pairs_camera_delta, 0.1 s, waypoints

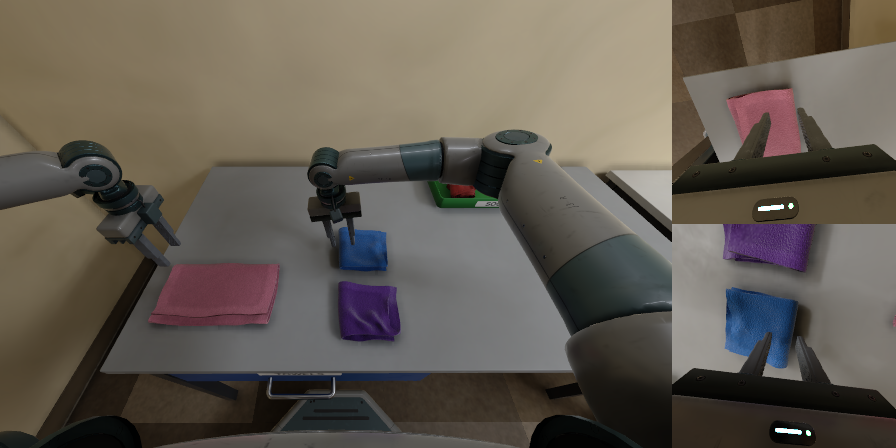R 20 49 717, 16 65 74, -99 11 12, 45. L -424 70 616, 0 66 75, 0 -75 66, 51. Base. Head 0 49. Camera 1423, 0 -66 -75

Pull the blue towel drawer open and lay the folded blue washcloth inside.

R: position x=+0 y=+11 z=+12 | L: position x=+0 y=+0 z=+0 rotation rx=-0.1 ry=-0.1 rz=+0.1 | base forward=+0 left=+0 turn_left=+0.0 | head pan=+0.3 tilt=-0.7
